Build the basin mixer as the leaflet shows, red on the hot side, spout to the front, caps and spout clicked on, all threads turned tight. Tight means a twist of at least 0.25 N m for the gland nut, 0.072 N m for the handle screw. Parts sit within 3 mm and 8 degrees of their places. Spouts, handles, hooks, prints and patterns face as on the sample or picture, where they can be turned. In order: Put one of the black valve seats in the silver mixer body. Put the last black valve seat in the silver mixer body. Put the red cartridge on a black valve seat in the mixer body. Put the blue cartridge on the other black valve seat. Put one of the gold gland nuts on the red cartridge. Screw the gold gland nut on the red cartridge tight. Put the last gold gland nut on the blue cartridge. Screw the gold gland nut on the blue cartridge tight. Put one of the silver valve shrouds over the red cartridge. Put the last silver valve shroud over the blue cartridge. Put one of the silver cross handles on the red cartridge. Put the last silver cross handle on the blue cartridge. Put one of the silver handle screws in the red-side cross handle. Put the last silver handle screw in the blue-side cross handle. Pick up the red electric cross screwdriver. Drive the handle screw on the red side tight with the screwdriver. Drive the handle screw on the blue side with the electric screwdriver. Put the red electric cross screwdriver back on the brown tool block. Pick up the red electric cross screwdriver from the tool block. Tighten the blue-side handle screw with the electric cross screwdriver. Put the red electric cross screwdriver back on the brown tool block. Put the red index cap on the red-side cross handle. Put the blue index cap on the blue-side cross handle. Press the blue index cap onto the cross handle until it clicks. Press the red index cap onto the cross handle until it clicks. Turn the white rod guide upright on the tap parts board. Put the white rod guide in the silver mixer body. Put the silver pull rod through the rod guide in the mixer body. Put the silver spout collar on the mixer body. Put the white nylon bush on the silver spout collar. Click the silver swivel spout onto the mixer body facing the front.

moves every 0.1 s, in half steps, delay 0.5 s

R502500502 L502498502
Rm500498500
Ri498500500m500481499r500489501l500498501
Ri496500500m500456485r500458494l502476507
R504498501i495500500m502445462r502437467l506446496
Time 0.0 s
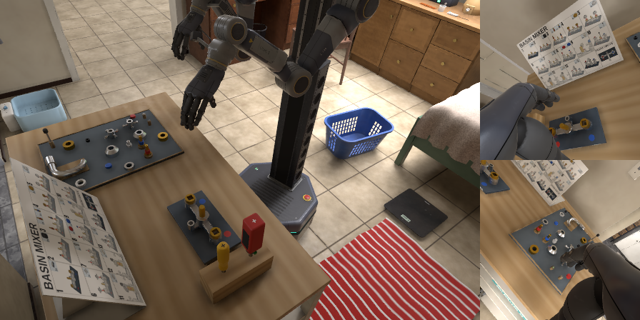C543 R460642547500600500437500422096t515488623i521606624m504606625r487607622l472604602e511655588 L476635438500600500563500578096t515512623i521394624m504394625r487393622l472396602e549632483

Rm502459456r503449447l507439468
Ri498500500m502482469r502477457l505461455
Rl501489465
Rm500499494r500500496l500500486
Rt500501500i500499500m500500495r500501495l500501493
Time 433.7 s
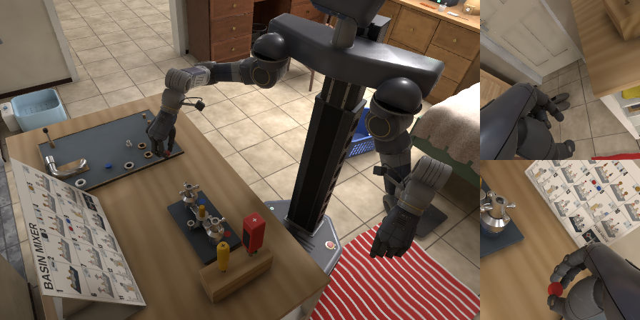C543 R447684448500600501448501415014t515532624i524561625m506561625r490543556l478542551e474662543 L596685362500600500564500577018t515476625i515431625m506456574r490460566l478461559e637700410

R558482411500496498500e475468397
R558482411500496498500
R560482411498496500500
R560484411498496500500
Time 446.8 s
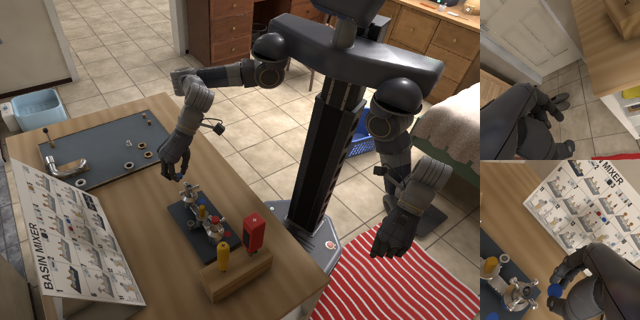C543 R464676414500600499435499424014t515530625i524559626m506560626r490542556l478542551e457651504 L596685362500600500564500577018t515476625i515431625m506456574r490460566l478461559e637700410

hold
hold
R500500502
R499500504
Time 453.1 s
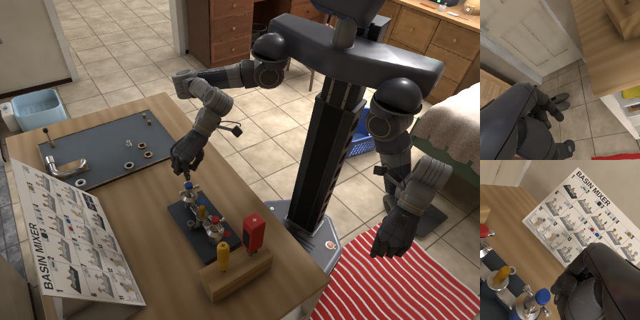C543 R467676414486598483438478424000t521544580i517546624m506544574r490540567l477539560e459656511 L596685362500600500564500577018t515476625i515431625m506456574r490460566l478461559e637700410

R500510500
R502514500
R502514502
R502512502
R500514502i499504502
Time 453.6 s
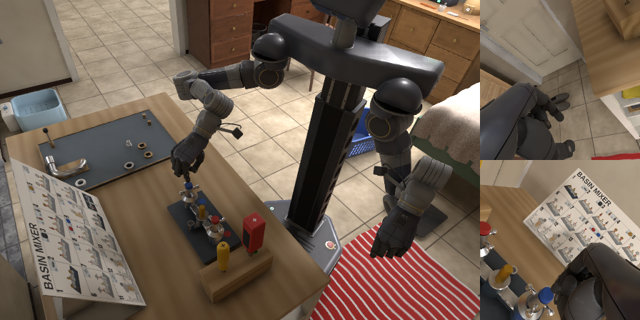C543 R467677414486597483439478424000t521544580i517548624m506544574r490540567l477539560e459657511 L596685362500600500564500577018t515476625i515431625m506456574r490460566l478461559e637700410

R500520502
R500524502i499503501
R498530502i500501500
R498534502
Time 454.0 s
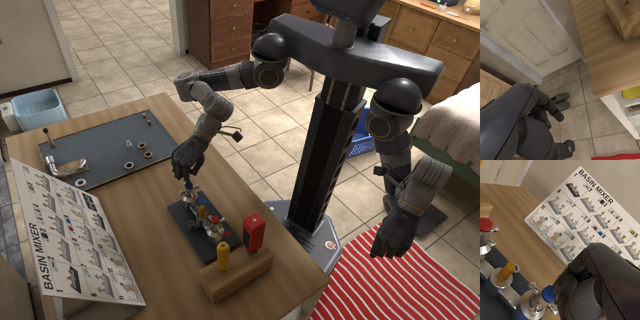C543 R468679413485597482439477425000t521544580i517548624m506544574r490540567l477539560e460659512 L596685362500600500564500577018t515476625i515431625m506456574r490460566l478461559e637700410

R498534502i500499500
Ri499504501
Ri500502501
Ri500501500
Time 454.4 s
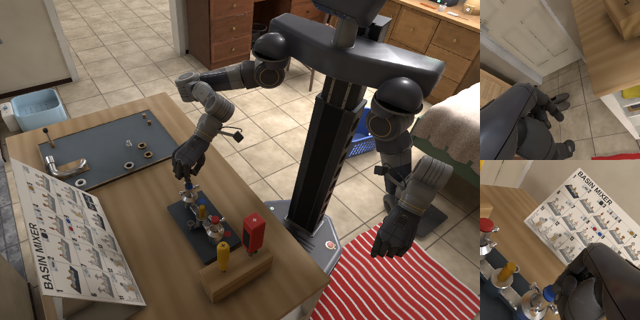C543 R468680413485597480439475425000t521544580i517548624m506544574r490540567l477539560e460660512 L597685362500600500564500577018t515476625i515431625m506456574r490460566l478461559e637700410

hold
Ri500502500
Ri500502500
R500518502
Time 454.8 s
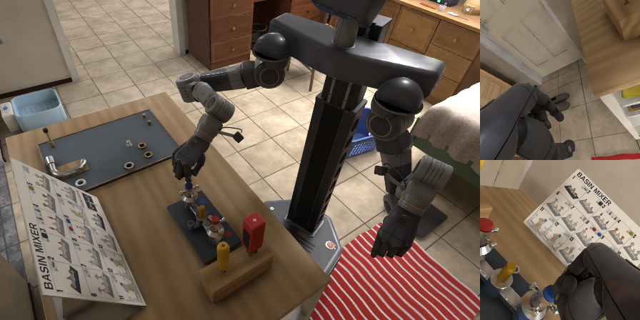C543 R468680413484597480439475425000t521544580i517547624m506544574r490540567l477539560e461660513 L597685362500600500564500577018t515476625i515431625m506456574r490460566l478461559e637700410

R500500502
R506476490504498499500i499502501e488470476
R517450476502494500500
R537450455500486500500i500502501
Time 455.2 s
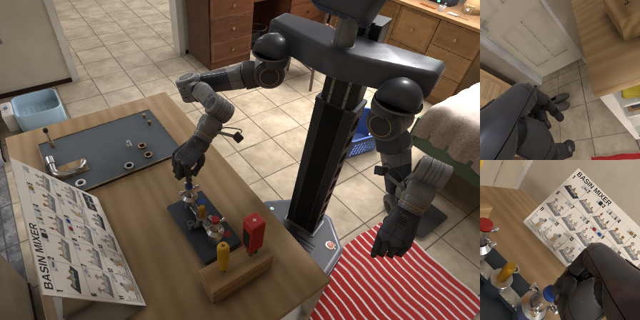C543 R468680413484597480439475425000t521544580i518546624m506544574r490540567l477539560e461660513 L597685362500600500564500577018t515476625i515431625m506456574r490460566l478461559e637700410

R554468430500482500500i500501500
R561486417500480500500e500476408
R560494413500478500500e505482415
R554504422500480500500i500499500e512492426
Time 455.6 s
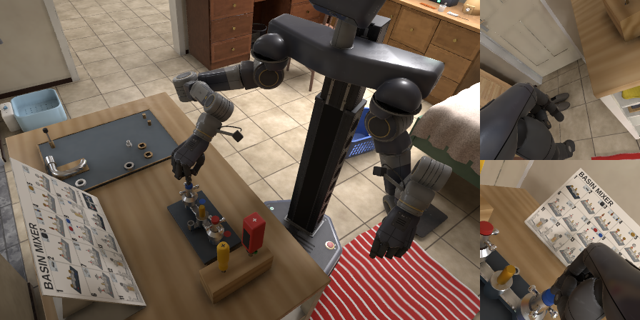C543 R469675411486597482440477423000t521544580i517547624m506544574r490540567l477539560e458655508 L596685362500600500564500577018t515476625i515431625m506456574r490460566l478461559e637700410

R547510434498484500500i500498500e515500439
R533520456498490500500i500499500e512510462
R518530480498494500500i500501500e507514486
R507524494e504516499
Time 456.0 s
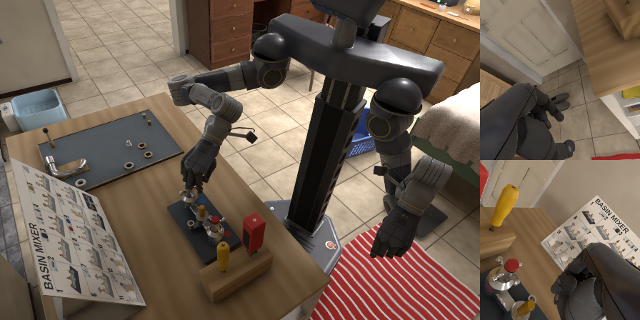C543 R479671396488598481450478416000t521544580i517548624m506544574r490540567l477539560e457651494 L596685362500600500563500577018t515476625i515431625m506456574r490460566l478461559e637700410

Re500506502
hold
Ri500502501
R500500502
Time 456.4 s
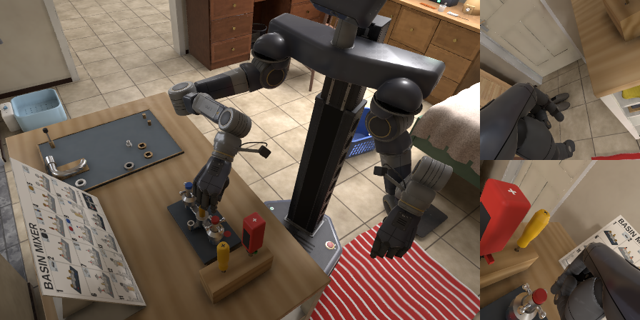C543 R488675383490597480460478411000t521544580i517547624m506544574r490540567l477539560e460651480 L596685362500600500564500577018t515476625i515431625m506456574r490460566l478461559e637700410

R500506502500498498500
R501512504
R499514504
R498514502
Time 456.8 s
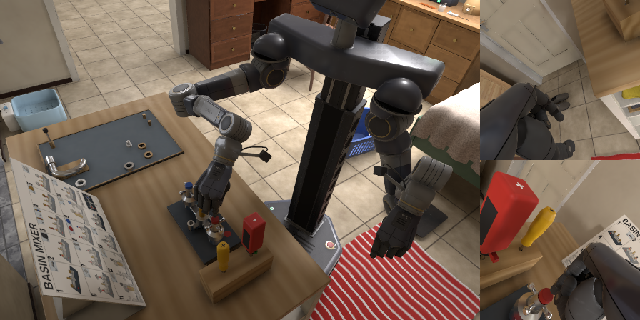C543 R489677382490597479460477411000t521544580i518546624m506544574r490540567l477539560e461652480 L596685362500600500564500577018t515476625i515431625m506456574r490460566l478461559e637700410

R500514502
R500514502
R500520502i499500500
R500524502
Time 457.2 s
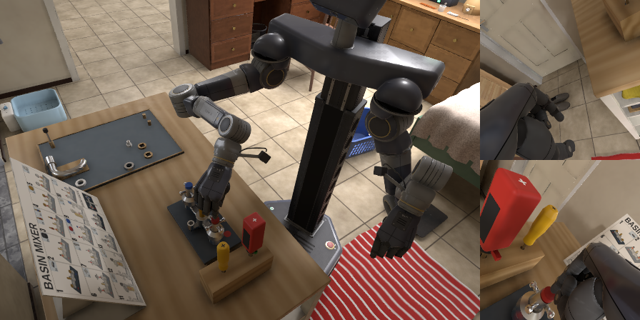C543 R489678382491597479461478411000t521544580i518548625m506544574r490540567l477539560e461653481 L596685362500600500564500577018t515476625i515431625m506456574r490460566l478461559e637700410

R501530504
R499534504
R498534502
hold
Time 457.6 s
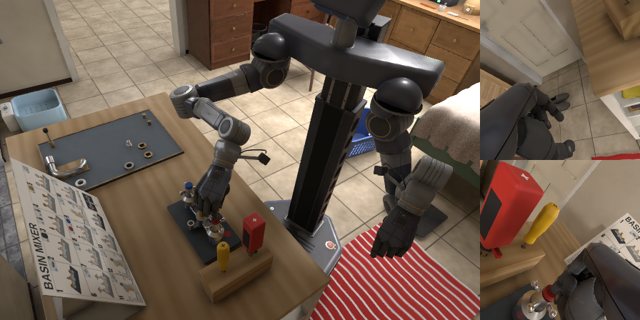C543 R489680382491597478461476411000t521544580i517548624m506544574r490540567l477539560e461655482 L596685362500600500564500577018t515476625i515431625m506456574r490460566l478461559e637700410

hold
R498522502
R498506502i500501500
R498490502
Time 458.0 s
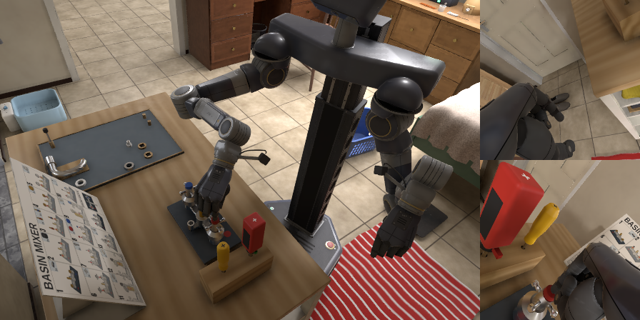C543 R489680382491597476461475412000t521544580i517548624m506544574r490540567l477539560e461656482 L597685362500600500564500577018t515476625i515431625m506456574r490460566l478461559e637700410

R500476502
R501476504
R503488505i500502501
hold
hold
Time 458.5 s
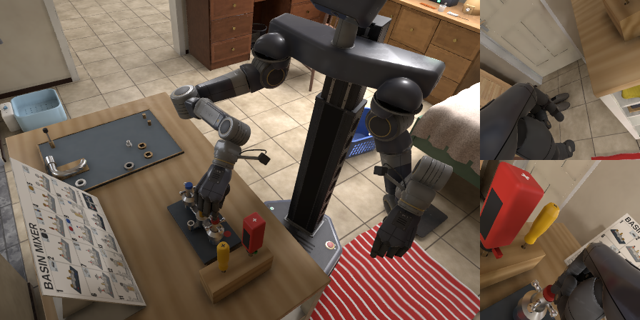C543 R488680382491597479461477411000t521544580i517547624m506544574r490540567l477539560e461655481 L596685362500600500563500577018t515476625i515431625m506456574r490460566l478461559e637700410

hold
Rt500500508i499509502
Rt498492529i497528504
Rt495467542i497545502l501500500
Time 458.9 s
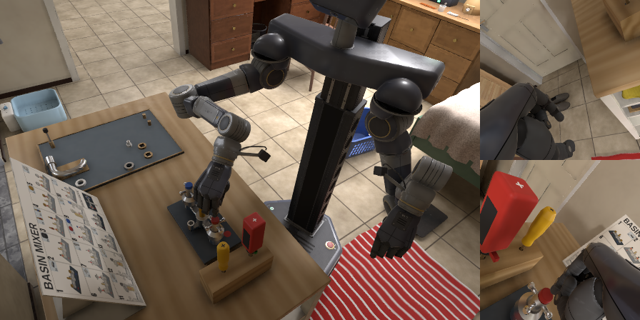C543 R489677383491597479461478411000t521544580i518546624m506544574r490540567l477539560e461653480 L596685362500600500564500577018t515476625i515431625m506456574r490460566l478461559e637700410

Rt495449534i499550498
Rt497454515i500535495
Rt498472500
hold
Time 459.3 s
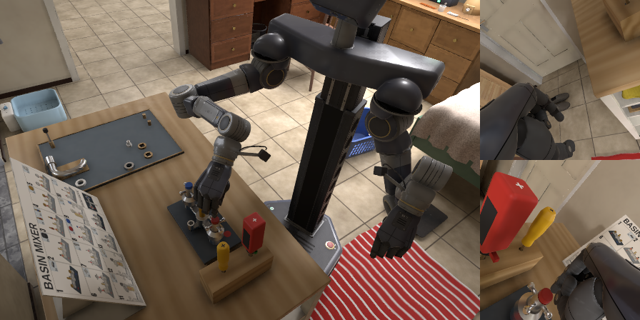C543 R488677382491597479461478411000t521544585i517551626m506544574r490540567l477539560e461653480 L596685362500600500564500577018t515476625i515431625m506456574r490460566l478461559e637700410

hold
R500496502t500501500i500499500r500500499e496488501
R495482507502500502500t501513501i500491501e496482499
R489470515502502502500t501515501i500488501e495480503
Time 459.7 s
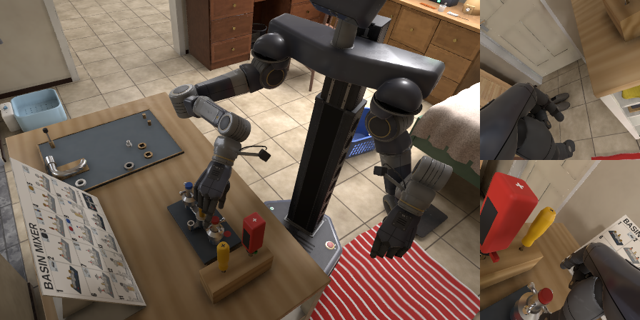C543 R488677382491597479461478411063t516495625i515602625m506544574r490540567l478538560e461653480 L596685362500600500564500577018t515476625i515431625m506456574r490460566l478461559e637700410

R475472534505504503500t500513500i500490500e490482521
R457484555508506506500t500511500i500490500e486482540
R442496568512510510500t499513500i499489500
R435506576515512511500t500514500i500489500
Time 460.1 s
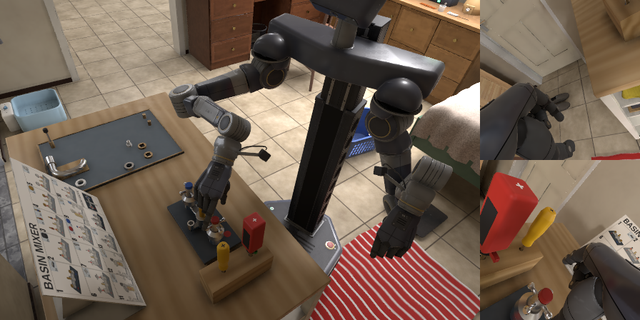C543 R488676383491597480461478411068t515490624i515602625m506544574r490540566l478538560e460651480 L596685362500600500564500577018t515476625i515431625m506456574r490460566l478461559e637700410

R434512578515512511500t500512500i500490500e490494566
R434518580515512511500t500509500i500488500e495492567
R434518580515512513500t500501500i500494500e497494568
R434518580517514513500t500507498i501490498m500500499r500500499l501501499e500494564
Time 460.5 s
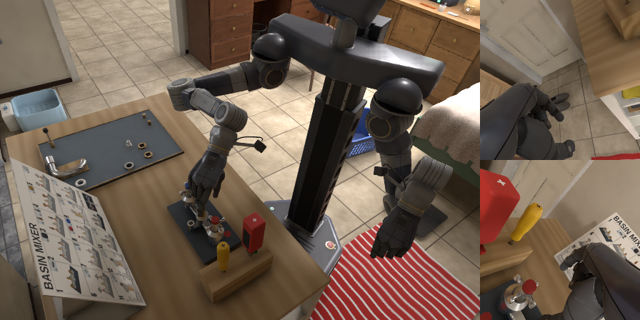C543 R481671391487598485458480411043t515508624i515588626m506544574r490540566l478538560e458648488 L596685362500600500564500577018t515476625i515431625m506456574r490460566l478461559e637700410

R436518578517514513500t500501500i500495500m500501500r501500500e503490559
R433516577517514513500t500503500m500500501l501500500e505488558
R434516578518514514500i500499500m500500501e507488558
R434518578518514514500t501516496i502484495m500500498r500500498l500500499e510490553
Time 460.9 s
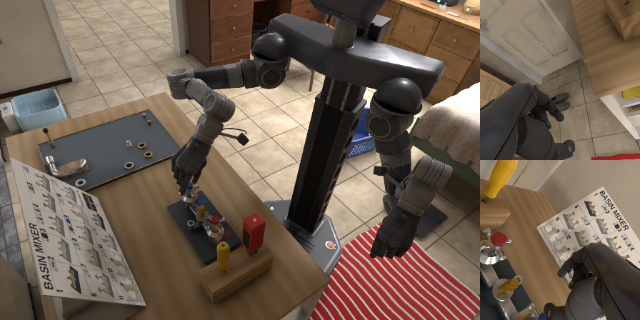C543 R466675409478597497451486414022t515522624i515573626m506543574r490540566l478538560e456647504 L596685362500600500564500577018t515476625i515431625m506456574r490460566l478461559e637700410

R436518578518514514500t500501500i499500500m500500499r499500500l500501500e512494553
R434518578518514514500t500505499i500495499m500500499r499500499l500500499e513490550
R434518578517516513500t500493502i499509502m500500501r500500501l500500501
R433518577517516513500t500496501m500500501
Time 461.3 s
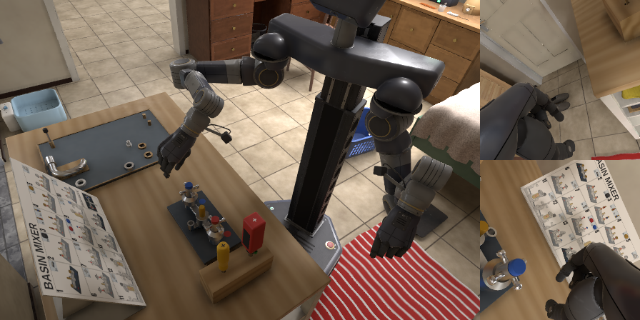C543 R451678426469594512443492418016t515524624i515568626m506544574r491540566l479539560e457645517 L596685362500600500564500577018t515476625i515431625m506456574r490460566l478461559e637700410

R433518577518514514500e515492540
R434518578518512514500e517490537
R434516578517512513500e516490535
R434518578515514511500e515494531
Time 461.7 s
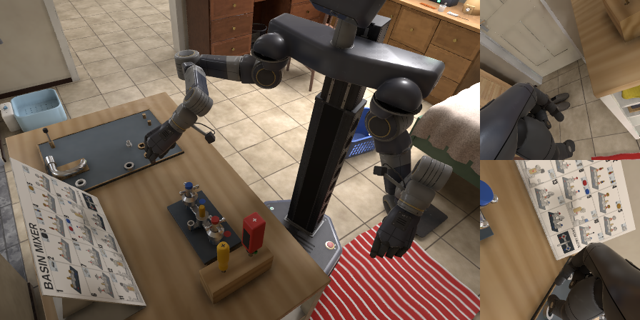C543 R436682444462588528436496424007t515530623i516562624m506544573r490540565l479539559e460643529 L596685362500600500564500577018t515476625i515431625m506456574r490460566l478461559e637700410

R435520576515512513500e514498528
R437524574513512511500e516506525
R442528568512510510500e512508516
R452534558510508508500e509510512
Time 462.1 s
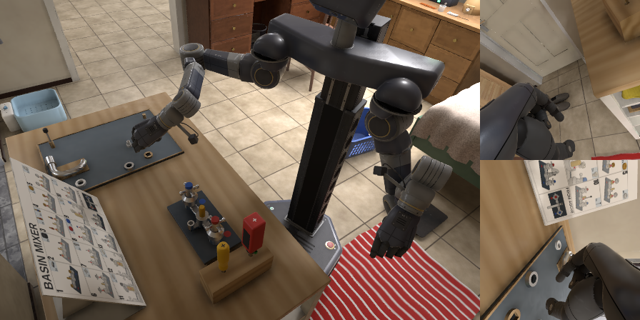C543 R421686461457579543428499431014t515526624i515568625m506544574r490540566l479539560e464641537 L596685362500600500564500577018t515476625i515431625m506456574r490460566l478461559e637700410

R470538538508506506500
R486536520505504505500
R495524507
hold
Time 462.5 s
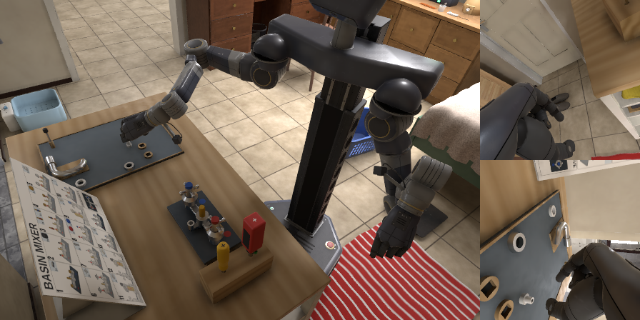C543 R408690476456572554422500437014t515526624i515568625m506544574r490540566l479539560e467642542 L596685362500600500564500577018t515476625i515431625m506456574r490460566l478461559e637700410

hold
hold
hold
hold
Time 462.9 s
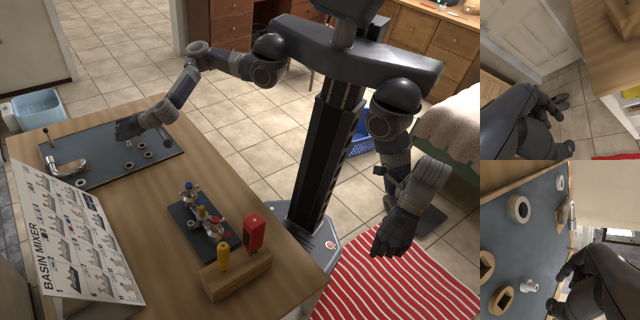C543 R400698486456566561419501441014t515526624i515568625m506544574r490540566l479539560e468645543 L596685362500600500564500577018t515476625i515431625m506456574r490460566l478461559e637700410

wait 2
R505514503
R505532505
R503534505
R503526503
R502514502
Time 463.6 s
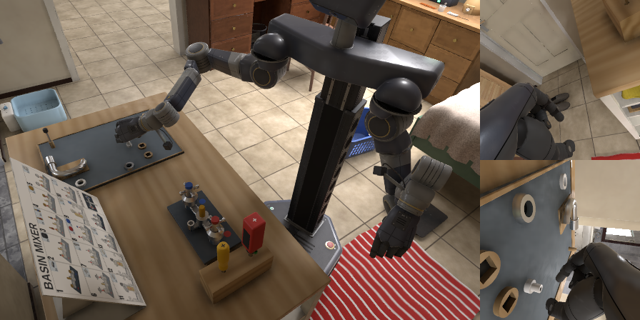C543 R400699486455566561419500441014t515526624i515568625m506544574r490540566l479539560e468646543 L596685362500600500564500577018t515476625i515431625m506456574r490460566l478461559e637700410

hold
hold
hold
Rt500505500i500496500
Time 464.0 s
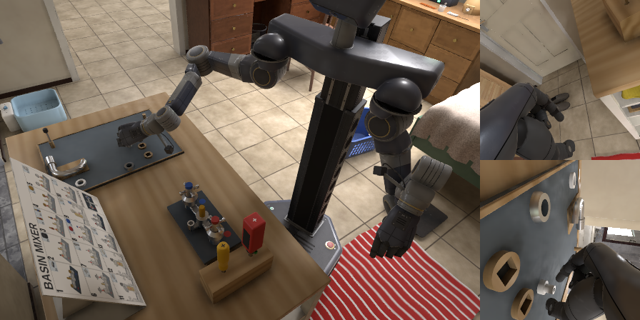C543 R401706487455566561419500441014t515526624i515568625m506544574r490540566l479539560e469650543 L596685362500600500564500577018t515476625i515431625m506456574r490460566l478461559e637700410

hold
Ri500496500
Rt500504500i500496500
Ri500496500
Rt500503500i500496500
Rt499504500i500496500
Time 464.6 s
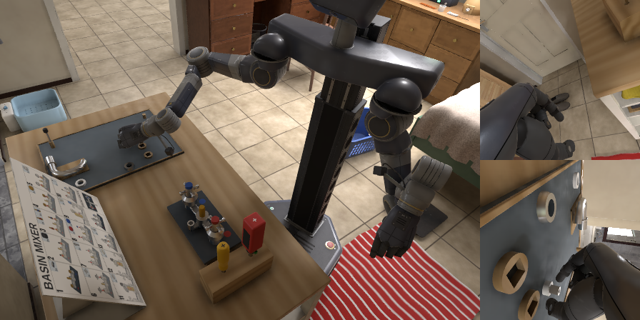C543 R401706486455566561419500441011t515528624i515566625m506544574r490540566l479539560e469650543 L596685362500600500564500577018t515476625i515431625m506456574r490460566l478461559e637700410

Ri500496500
Rt500504500i501495500
Rt501502499i501497499
Rt501507497i501493497m500500498r500500498l500500498
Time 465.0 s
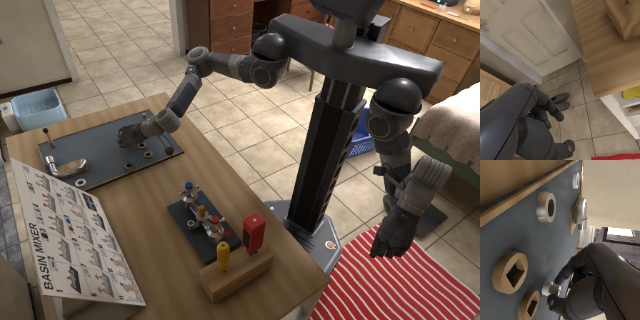C543 R401706486455566561419500441004t515533624i516561625m506544574r490540566l479539560e469650543 L596685362500600500564500577018t515476625i515431625m506456574r490460566l478461559e637700410

Rt502512495i502489495m500500497r500500497l501500497
Rm500500497
Rm500500497r500500497l501501497
Rt501511497m500500497r500500497
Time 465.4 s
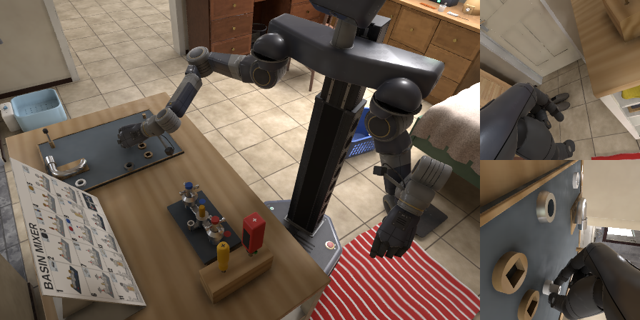C543 R401706486455566561419500441001t515535625i516559626m506544574r490540566l479539560e469650543 L596685362500600500564500577018t515476625i515431625m506456574r490460566l478461559e637700410

Rt501509497i501491497m500500497l500500498
Rt501504499i500496499m500500497r500500497l500500498
R502496500t501503500i500497500m500500497l500500498
R502492500m500500497r499501498l500501498
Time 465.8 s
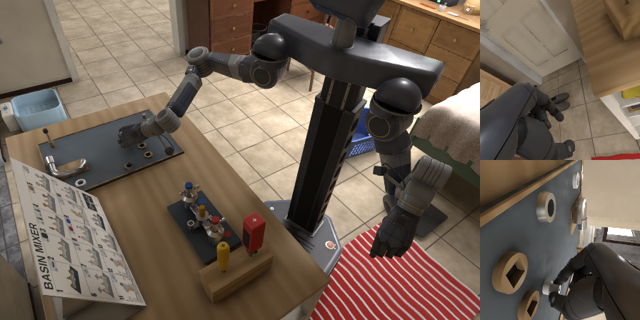C543 R401706486455566561419500441000t515536623i517558625m506544571r490540563l479539557e469650543 L596685362500600500564500577018t515476625i515431625m506456574r490460566l478461559e637700410

R500488502493500495500i500496499
R499486504480500486500t500505499i500495499r499502500e511486520
R499488506471500480500e516484527
R499488506468500478500
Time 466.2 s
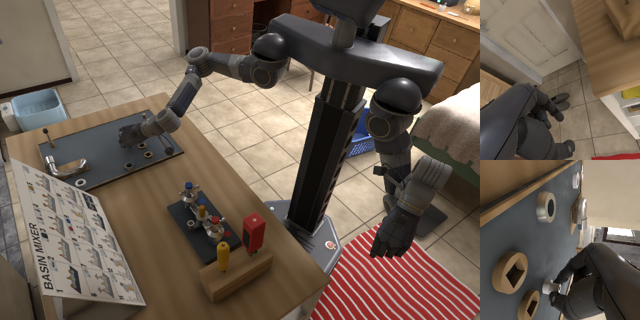C543 R401706486455566561419500441000t515537623i516557625m506544567r491540560l479540554e469650543 L596685362500600500564500577018t515476625i515431625m506456574r490460566l478461559e637700410

R499488506468500478500t501506498i501494498m500500501l500500501
R497490507470500478500
R497494507470500478500
R497498507468500478500
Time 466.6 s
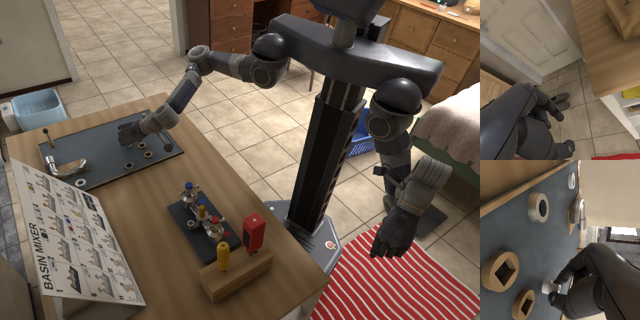C543 R400704486460574554419500441000t515536624i516557626m506544565r490541558l478541553e471648547 L596685362500600500564500577018t515476625i515431625m506456574r490460566l478461559e637700410

R497500505468500478500
R497502507468500478500e513506511
R499502506468500476500
R497502507470500476500
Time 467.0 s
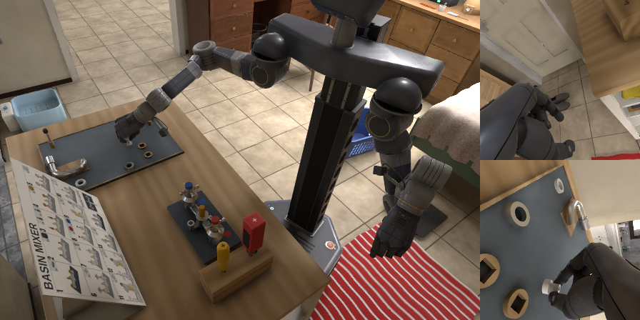C543 R400703487474590536419500441000t515537624i516557625m507544566r490542559l478541553e475647552 L596685362500600500564500577018t515476625i515431625m506456574r490460566l478461559e637700410

R497502505470498478500
R499502504468500478500
R499502506468500478500
R499502506470500478500
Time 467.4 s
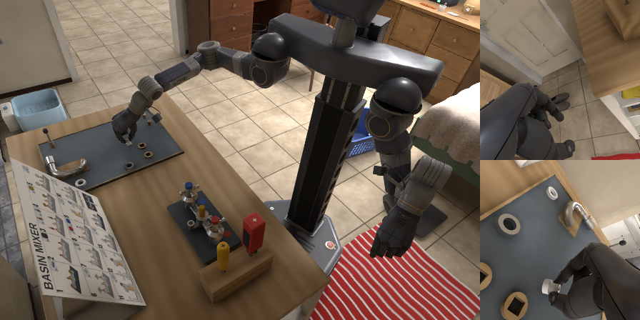C543 R400704488490599513419500441000t515537624i516557625m507544566r490542559l478541554e479649555 L596685362500600500564500577018t515476625i515431625m506456574r490460566l478461559e637700410

R499502506470500478500
R497502507470500478500
R497504507470500478500
R499508504470500478500e486516476
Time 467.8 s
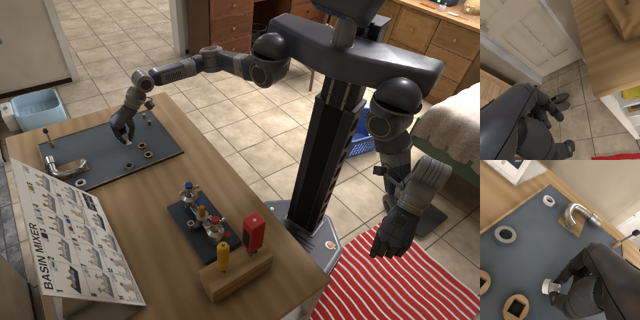C543 R400705488507599490419500441000t515537624i516557625m507544566r490542559l478541554e480655554 L596685362500600500564500577018t515476625i515431625m506456574r490460566l478461559e637700410

R499510504468500478500
R497510507468500478500
R501510504478500482500
R502508502490500492500
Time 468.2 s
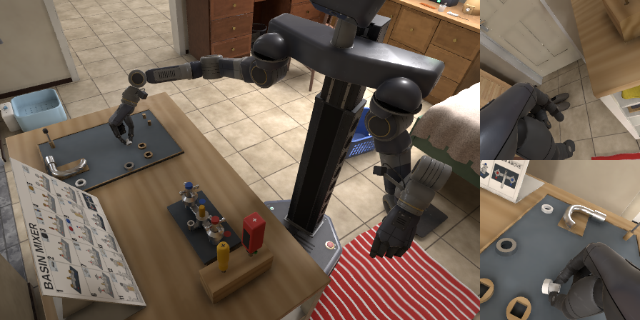C543 R399705488523592468419500441000t515537624i516557625m507544566r490542559l478541554e479661550 L596685362500600500564500577018t515476625i515431625m506456574r490460566l478461559e637700410

R502504500
hold
Rt500503499i500497499
Rt499500500i500499500
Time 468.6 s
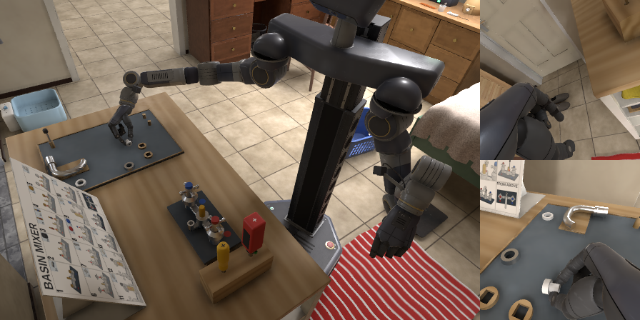C543 R399707488537577449419499441000t515537624i516557625m507544566r490542559l478541554e476665544 L596685362500600500564500577018t515476625i515431625m506456574r490460566l478461559e637700410

Rt500498500i500501500
Rt500497500i500503500
Rt500495500i500504499
R502498502t499491500i499508499m500500502r500500502l500500501
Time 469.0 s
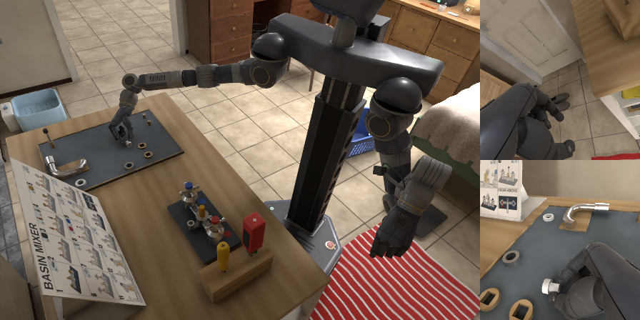C543 R399708488538576447419499441000t516537624i516557625m507544566r490542559l478541554e475665543 L596685362500600500564500577018t515476625i515431625m506456574r490460566l478461559e637700410

Rt499486500i499511500r500500503l501498503
Rt499485500m500500502r500501503l501499504
Rt499488500m500500502r500500502l500500502
Rt499492500m500500502r500500502l500500502
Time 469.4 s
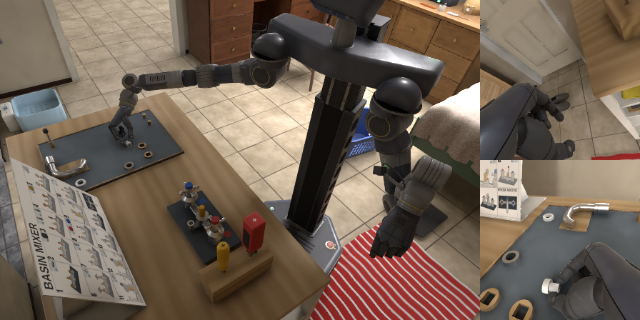C543 R399708488538576447419499441001t516535624i516559626m507544566r490542559l478541554e475665543 L596685362500600500564500577018t515476625i515431625m506456574r490460566l478461559e637700410

Rt499496500m500500502r500500502l501499502
Rt499499500m500500502r500500502
Rt499501500m500500502
Rt499502501m500500502r500499501l500500501
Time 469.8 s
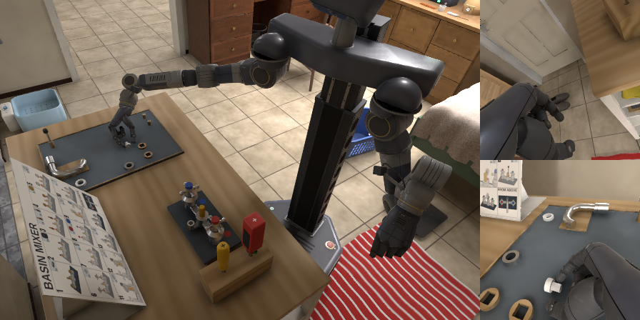C543 R399708488538576447419499441021t515521624i515570625m507544568r490542562l478540557e475665543 L596685362500600500564500577018t515476625i515431625m506456574r490460566l478461559e637700410

Rt499503501m500500502
R504498499507500505500t499504500m500500502r500499501
R503494497520500514500t499504500m500500502
R505492495527500521500t499505500r500499501
R507490494530500522500e515480531
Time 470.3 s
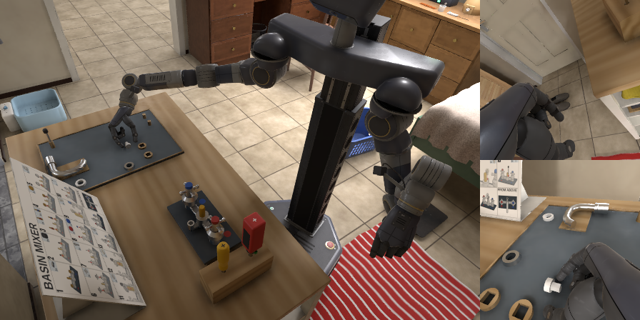C543 R399708488538576447419499441025t515517624i515571625m507544571r490542565l479539559e475665543 L596685362500600500564500577018t515476625i515431625m506456574r490460566l478461559e637700410

R507490494530500524500t500502500e513476530
R507492494530500524500e510476524
R508494492530500522500e507474521
R508496492530500522500e504470518
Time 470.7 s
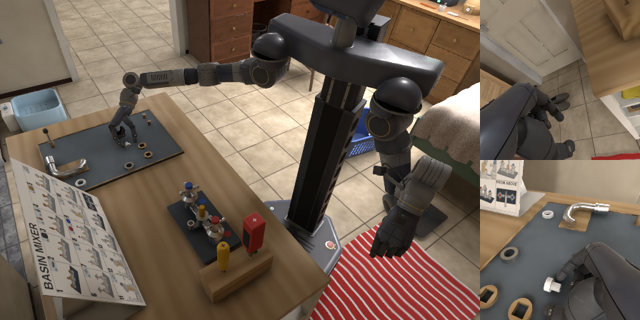C543 R399708488532585457419500441021t515521625i515571625m507544574r490541566l478539560e478664547 L596685362500600500564500577018t515476625i515431625m506456574r490460566l478461559e637700410

R506496492530500522500
R508496492530500522500
R508498492530500524500
R508496492530500524500
